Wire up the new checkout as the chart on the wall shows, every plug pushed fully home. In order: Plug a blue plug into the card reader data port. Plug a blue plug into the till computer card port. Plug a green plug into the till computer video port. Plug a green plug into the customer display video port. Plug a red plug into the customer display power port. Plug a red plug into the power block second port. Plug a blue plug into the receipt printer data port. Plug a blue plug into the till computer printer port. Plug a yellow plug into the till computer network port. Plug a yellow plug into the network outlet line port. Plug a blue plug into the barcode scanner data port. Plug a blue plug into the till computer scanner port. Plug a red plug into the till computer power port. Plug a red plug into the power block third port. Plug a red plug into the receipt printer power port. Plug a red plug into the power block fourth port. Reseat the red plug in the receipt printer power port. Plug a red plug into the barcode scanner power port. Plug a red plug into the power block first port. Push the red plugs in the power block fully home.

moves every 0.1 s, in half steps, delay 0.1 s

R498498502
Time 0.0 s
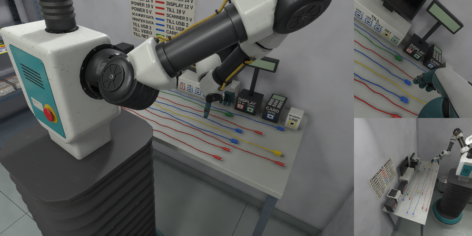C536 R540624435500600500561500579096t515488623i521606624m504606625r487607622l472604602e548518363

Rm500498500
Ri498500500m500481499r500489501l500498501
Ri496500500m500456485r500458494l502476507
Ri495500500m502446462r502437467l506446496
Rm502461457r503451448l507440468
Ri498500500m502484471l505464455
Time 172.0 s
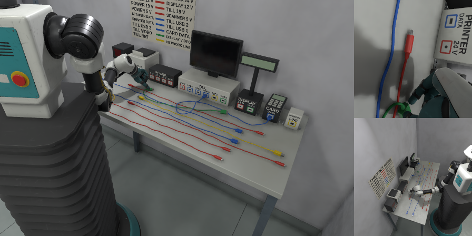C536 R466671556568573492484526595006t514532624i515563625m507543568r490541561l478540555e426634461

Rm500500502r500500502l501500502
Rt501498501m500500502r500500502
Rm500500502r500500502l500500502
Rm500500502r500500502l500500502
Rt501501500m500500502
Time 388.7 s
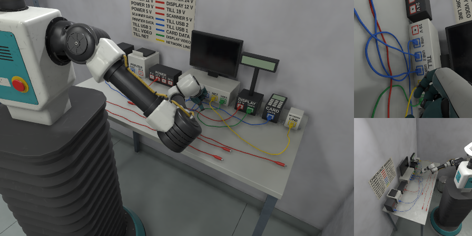C536 R536657486551586506494497600017t517524607i517567608m506543574r490540566l479539559e506605381

R511512447494540509500t500501499
R511512449496538509500t500503499i500496499m500500499r500500499l500500499
R506508468497524506500t500500499i500499500m500500501r499500500l500499500
Rt500503500i500497499m500500499r500500499l500500499
Rt501501501i500502500m500500501r500500501l500500501
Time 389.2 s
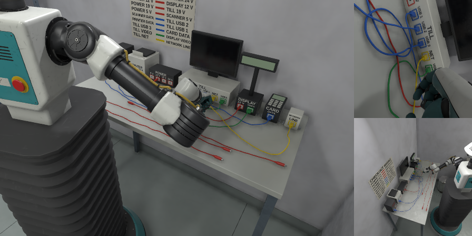C536 R538660475546588491519500598012t517527606i518565608m506543574r490540565l479539559e509599378

hold
hold
hold
hold
R499500504
hold
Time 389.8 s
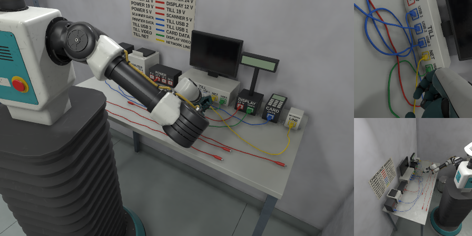C536 R538660476546588491519500598012t518527607i518567608m506543574r490540566l478539560e509599378

hold
hold
B500498498
B501492493
B502484486
B503475479
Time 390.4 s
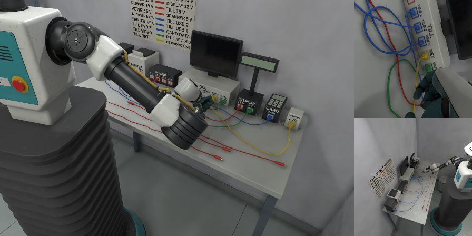C536 R541660474546588490520500598012t518527607i518567608m506543574r490540566l478539560e511600375

B504468472
B505461466
B505456462
B505453459
B505451457
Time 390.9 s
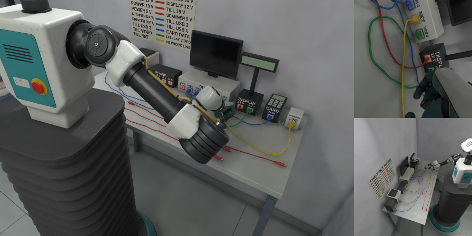C536 R563661456545588486530500595012t518527607i518567608m506543574r490540566l478539560e522600363

B504452458
B504453459
B505455461
B505461466
B503468471
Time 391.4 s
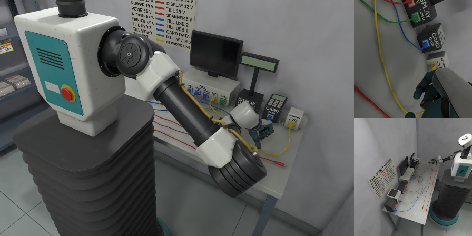C536 R592661426542588479544500590012t518527607i518567608m506543574r490540566l478539560e536600340

B503474477
B502483485
B501491493
hold
hold
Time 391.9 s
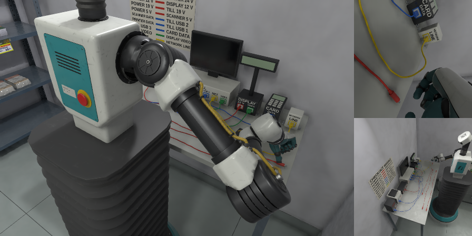C536 R604661410540588476551500586012t518527607i518567608m506543574r490540566l478539560e542600328

hold
hold
hold
hold
hold
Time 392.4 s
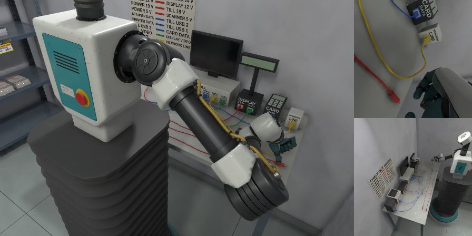C536 R604661410540588476551500586012t518527607i518567608m506543574r490540566l478539560e542600328

hold
R506520511
R514544523
R515556529
R512548524
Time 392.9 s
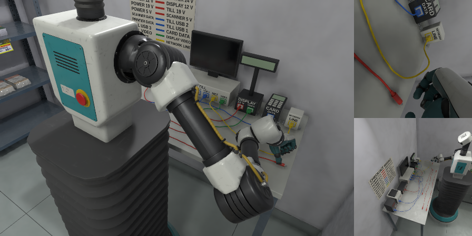C536 R605665412540588476551500586012t518527607i518567608m506543574r490540566l478539560e536611333

R510540514
R507530505
R504522501t499505500i500495500
R502512500
R500506500t500504500i501495500
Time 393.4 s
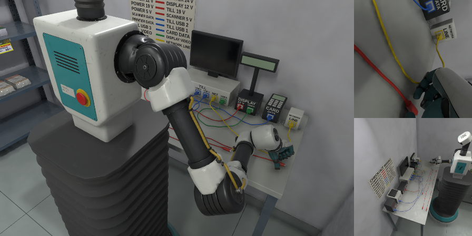C536 R608676415540588476551500586009t517530607i518564608m506543574r490540566l478539560e529624343

Ri500495500
Rt500501500i500495500
Rt500502500i500495501
Rt500503500i500495501
Rt500499500i500499500
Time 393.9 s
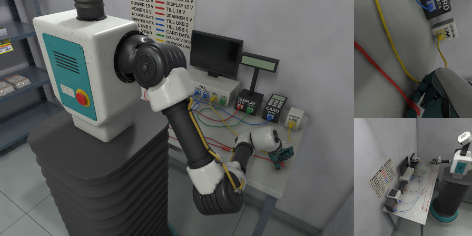C536 R608676415541588476551500586002t517533607i518558608m506543574r490540566l478539560e529624343

Rt501505497i501495497m500500499r500500499l500500499
Rt501511494i502490494m500500497r500500497l501500497
Rt502515492i503487492
Rm500500497r500500497l501501497
Rm500500497r500500497l501500497
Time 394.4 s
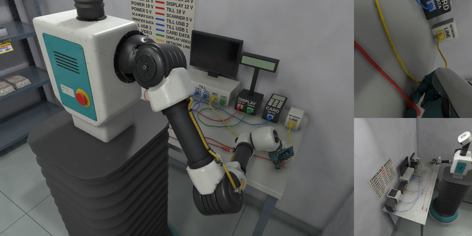C536 R608676415540588476551500586001t517534606i519557608m507543572r490540564l479539558e529624343

Rm500500497r500500497l500500498
Ri503486492m500500497r500500497l500500498
R498496502
R498478502500498500500m500500497r500501497l500501498
R498456502500496500500t502513493i503487493m500500497l500501498
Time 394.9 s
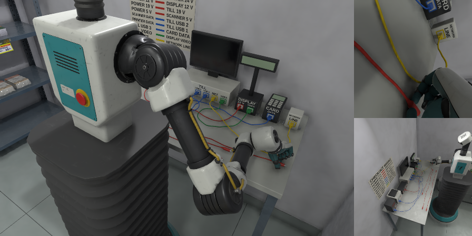C536 R608676415540588476551500586001t518534607i519556608m507544567r490540559l479540554e529623342

R496452509500484500500t501509495i502491495m500500497r500501498l500501498
R493464517500472500500t500507497i501493497m500501497r500501498l500501498
R492476523500462500500
R492484525500460500500m500501499r499501499
R492486523500460500500r499502499
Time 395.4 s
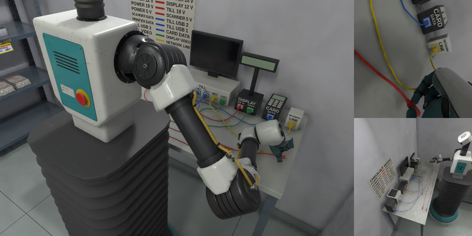C536 R607667418545588485531500595001t517534607i518556609m507545563r490542556l478541551e537613336

R492488523500460500500t501508496i502492495
R492488523500460500500r500501500
R492488523500460500500
R492488523500460500500t501509495
R492490523500458500500t501507496
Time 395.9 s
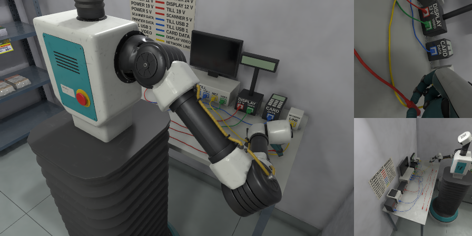C536 R606665424547588500500500600001t518534607i519556608m507545563r490543556l478542551e543606334

R494494521500458502500
R494498521500460502500t501509496i501491495
R494498523500460502500t501510495i501490494
R492500521500460500500t502512494i502489493
R492502521500460500500t502513493i503488492
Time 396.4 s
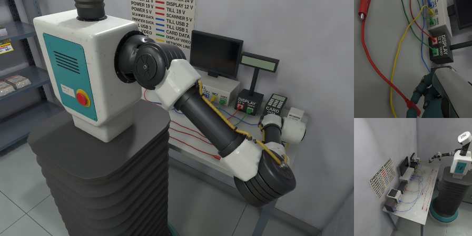C536 R605665430544588516465500594001t518534607i519556608m507545563r490543556l478542551e549601337

R492504523500460500500t502515492i503486491
R494506523500458502500
R494508523500458500500
R494510523500458500500
R494510521500460500500
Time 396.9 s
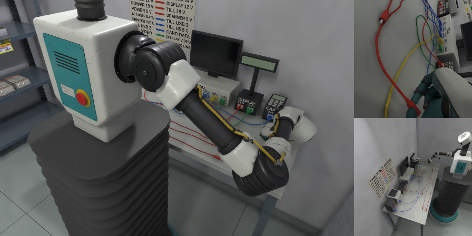C536 R603667436535588531434500575001t518534607i519556608m507545563r490543556l478542551e551608347

R494508521498460500500t501513493i502488492
R494508521498460500500t501509496i502491495
R494508521498460500500t501509495i501491494
R494510521500462500500t501506497i499493496
R495514515500474500500
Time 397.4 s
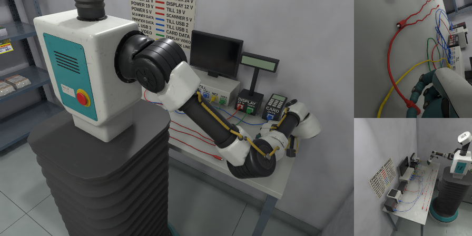C536 R601670442521588542410500544001t518535606i520556608m507545563r490543556l478542551e552616369

R497520506
R498522500
R496522497
R496514499
hold
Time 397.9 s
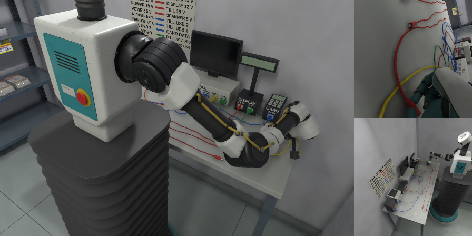C536 R601676444517588544407500536001t518534607i519556608m507545563r490543556l478542551e551618375

Rt501508496
Rt501509496i502492496
Rt501511495i502491494
R498500500t501512494i502489493
Rt501513493i502488492
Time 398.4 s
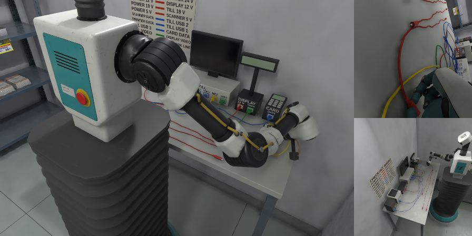C536 R601676444517588544407500536001t519534606i519556608m507545563r490543556l478542551e551618375

Rt501515493i502487492
hold
hold
Rt501513493i502488492
Rt501506497i501494497
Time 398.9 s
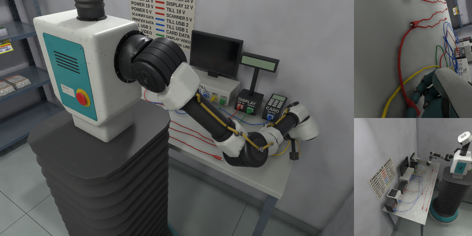C536 R601676444517588544407500536001t519534607i519556608m507545563r490543556l478542551e551618375

Rt500499500i500501500
Rt500497501i500503500
Rt500495501i499505500
Rt499491500i498511500m500499504r500499502l500499501
Rt499491500i498511500m500498507r500498506l501498505
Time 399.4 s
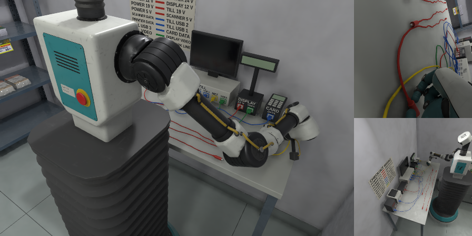C536 R601676444517588544407500536006t518531606i519560607m507545563r490543556l478542551e551618375

Rt499492500i498509500m500498507r500499504l500499504
Ri498506500m500500506r500497504l501498503
R498496500t499499500i499502500m499501505r500499506l501499505
R498494500t500505499i501495499m500501502r500500504l501500504
R498488500t501511497i502490497m500500498r500501499l500501500
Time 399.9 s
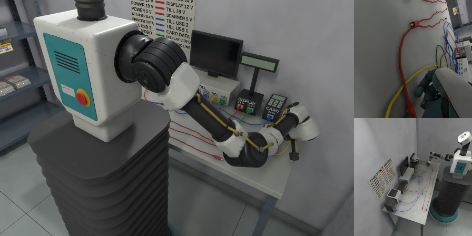C536 R601676444517588544407500536019t517522606i517570607m506543573r490540564l479539558e551618375

R496480499t501514496i502486495m500500497l501500497
R496474497t500497501i499502502m500500499r500499500l501500500
R495474495t500494503m500500502r500500502l500500502
R496478497490506510500t500494502r500500502l500500503
R500486502478514522500t500499501m500500502r500500502
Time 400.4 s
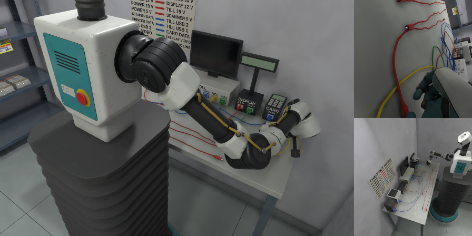C536 R601672443516590541407499538013t517527606i517566608m506543573r490540565l479539559e552616372

R501490506470524531500m500500502l500500501
R501494506468532533500
R499494504466540533500
R497492504464546532500
R497492504462554530500
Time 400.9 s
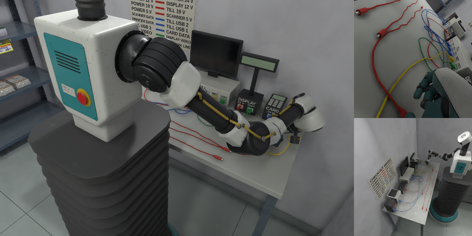C536 R601671443496599513425489565013t517527607i517567608m506543574r490540566l479539560e555614385

R498492502459562525500
R498492500453572522500
R496490501452578516500
R494490501452584508500
R492490499453588500500
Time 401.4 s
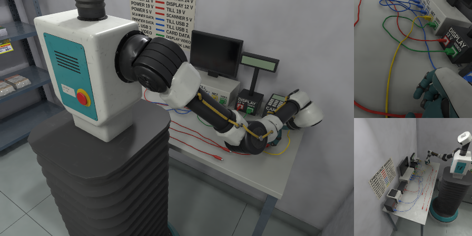C536 R600670442476596483479512597013t517527607i517567608m506543574r490540566l479539560e552617384

R492490497459590493500
R491488494464592485500
R491488494469594478500
R487486492477598471500
R488484490488598467500
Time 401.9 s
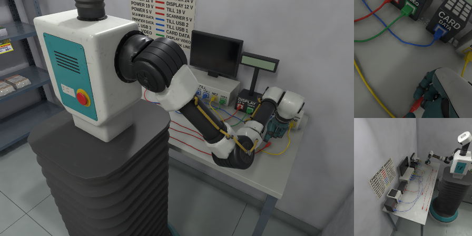C536 R598667441471593477559536572013t517527607i517567608m506543574r490540566l479539560e542626379

R486484489498596465500
R486486487508592467500
R484488487517584471500
R486490487525576474500
R488490488530568477500
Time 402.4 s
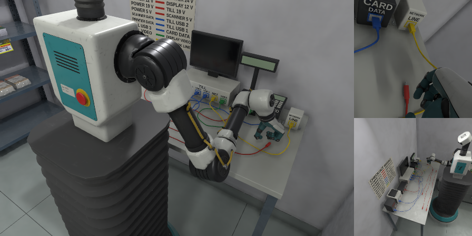C536 R596664439487599500598513515013t517527607i517567608m506543574r490540566l479539560e529634376

R488492488534558480500
R488494490538550482500
R489494492539542485500
R491496492541532487500
R493496495535522488500
